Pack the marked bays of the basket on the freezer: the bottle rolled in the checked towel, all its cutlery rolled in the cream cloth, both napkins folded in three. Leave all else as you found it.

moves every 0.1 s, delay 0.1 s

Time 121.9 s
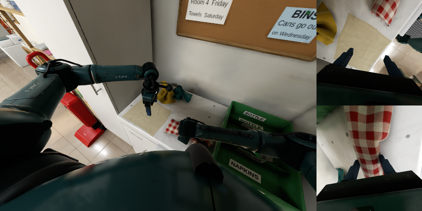C548 R539639321525589538451545425057e595573275 L491614348500600500472500404090e420551325

R501499501488500508500
R501498501488500508500
R500498501489500508500
R500498501489500508500
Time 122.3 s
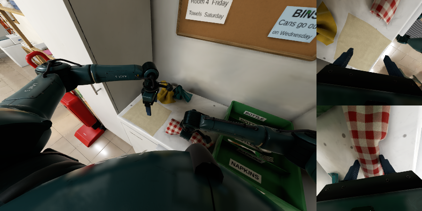C549 R539638321514597521447525419057e597571274 L491614348500600500472500404090e420551325

R501499501489500507500
R501498501489500507500
R500498501489500507500
R500498500489500507500
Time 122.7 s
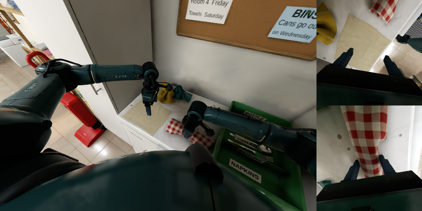C549 R539638321503600505445506417057e598570275 L491614348500600500472500404090e420551325

R500498500489500508500
R501498501489500508500
R501498501489500508500
R500498500488500507500
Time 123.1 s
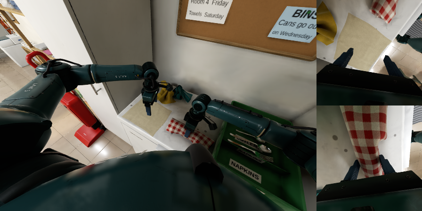C549 R539638322492599488446486417057e596571275 L491614348500600500472500404090e419551325

R500499500488500507500
R500498501489500508500
R501498501489500508500
R500498500489500507500
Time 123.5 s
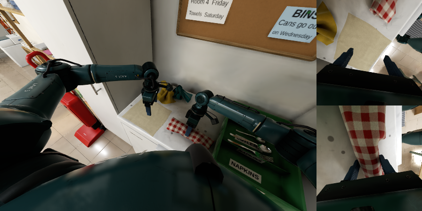C549 R540637322481594472448466421057e593572277 L491614348500600500472500404090e420551325

R500499500488500507500
R500499501488500508500
R501498501489500508500
R501498501490500507500
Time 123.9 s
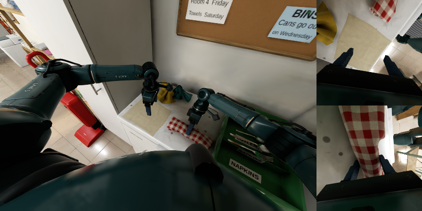C549 R540637322470584454454445430057e586573280 L491614348500600500472500404090e420551325

R501499500493500504500
R500499500
hold
hold
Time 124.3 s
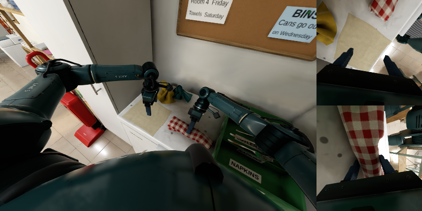C549 R540637322467580449456440433057e583573282 L491614348500600500472500404090e420551325

hold
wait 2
R500500500
R500501501
R500502500
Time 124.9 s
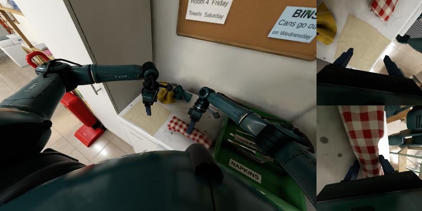C549 R540637323467580450456440433057e582573282 L491614348500600500472500404090e420551325

R500502500
R501503500499500501500
R501503501
R500503500
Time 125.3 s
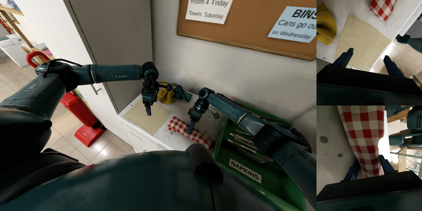C549 R540638323466579449457439434057e581573282 L491614348500600500472500404090e420551325

R500499500
hold
hold
hold
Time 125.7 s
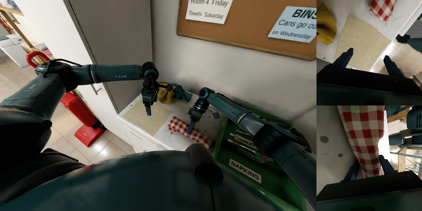C549 R540638323466579449456439434057e582573282 L491614348500600500472500404090e420551325

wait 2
R500500500501499499510
R501499500503499498515
R501498501504500497500
R502497502504500497517
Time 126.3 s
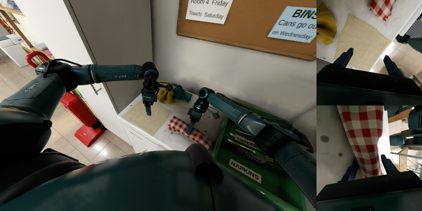C549 R540638323469582452456443431072e584573281 L491614348500600500472500404090e420551325

R502496503505500496500
R502494503507500495519
R502492503511500492500
R502491503515500490500
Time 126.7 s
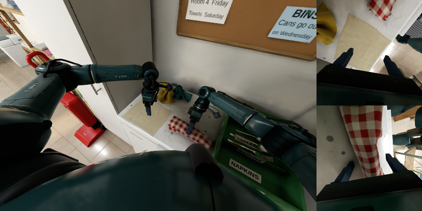C549 R541635324475589461452454426100e588572280 L491614348500600500472500404090e420551325

R501494501516500489500
R499497499516500490500
R497499497516500490500
R498500497516500490500
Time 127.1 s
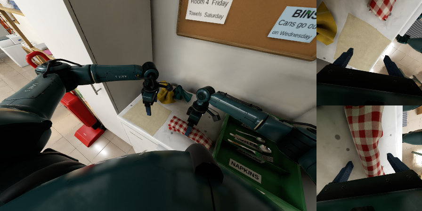C549 R541634324489598483447480418100e596570276 L491614348500600500472500404090e420551325

R498500497516500489500e508495497
R497500497516500489500
R497500497516500489500
R497500497515500491500
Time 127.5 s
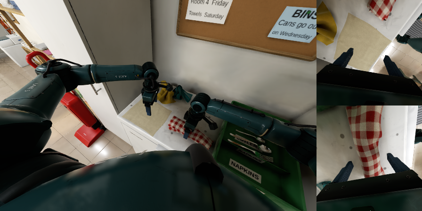C549 R540634322505600507446508416100e598569275 L491614348500600500472500404090e420551325

R499499498509500494500
hold
R500500500
hold
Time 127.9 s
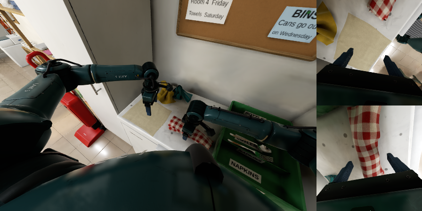C549 R539634322510598515446518418100e598569275 L491614348500600500472500404090e420551325

R500501500500500501494
R500504500498500502500
R500507501496500504491
R500508501496500503500
R500507500498500501491
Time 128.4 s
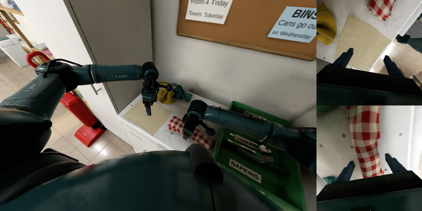C549 R539636322507599511446513417086e598570275 L491614348500600500472500404090e420551325

R500506500
R500505500500500500491
R500504500
R500504500500500500490
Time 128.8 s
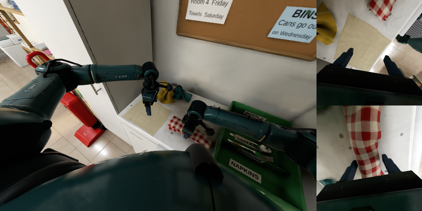C549 R539638322506599510446512417068e598571274 L491614348500600500472500404090e420551325

R500503500
R500503500
R500502500500500500497
R501501500500500500490
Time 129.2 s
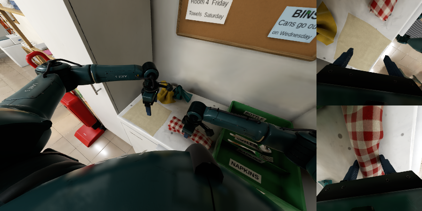C549 R539639322506599510446512417058e597571274 L491614348500600500472500404090e420551325

R501501500500500500490
R500501500500500500490
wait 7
R501499500
R501496500
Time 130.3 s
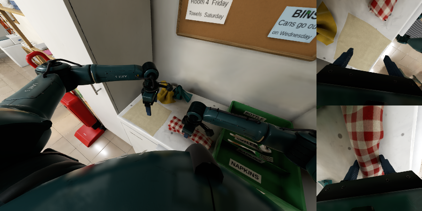C549 R539639322507599510446512417057e598571274 L491614348500600500472500404090e420551325

R500493500
R499489501
R500486500
R500482500
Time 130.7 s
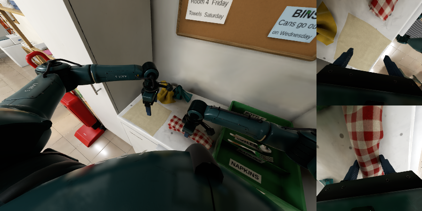C549 R539636322506599510446512417057e598570275 L491614348500600500472500404090e420551325

R501477501
R502473503
R504471503501500499500e505484504
R504470503e505483504
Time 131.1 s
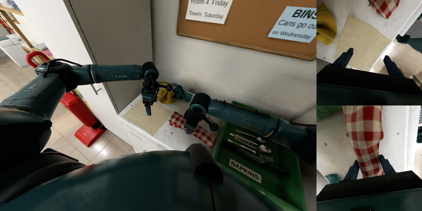C549 R540626323507599511446513417057e600565276 L491614348500600500472500404090e420551325

R505474503e505486503
R508479504e506490500
R514485504e509492496
R521487504e513492492
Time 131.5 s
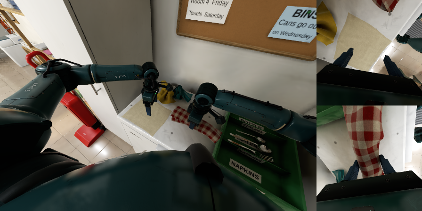C549 R544617324507599511446513417057e603560276 L491614348500600500472500404090e420551325

R530489503e518490488
R537490502
R543491502
R547492502
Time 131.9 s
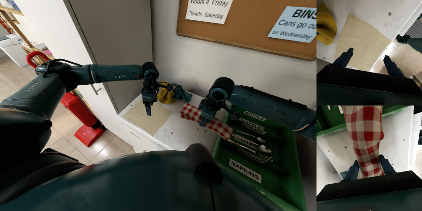C549 R561613326507599511446513417057e611557269 L491614348500600500472500404090e419551325

R548492503
R548494503
R547496504
R545497504
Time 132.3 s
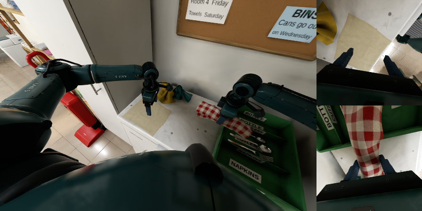C549 R581611328507599511446513417057e619554260 L491614348500600500472500404090e419551325

R544498504500500499500
R544498505
R544499505e508493488
R545499505e507492490
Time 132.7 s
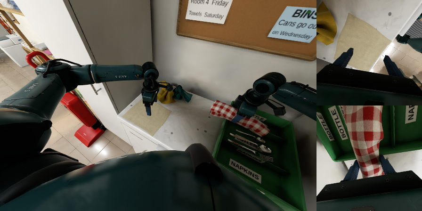C549 R597611330507599511446513417057e623552254 L491614348500600500472500404090e419551325

R546500506500499500500
R546500506
R543500507
R540500506
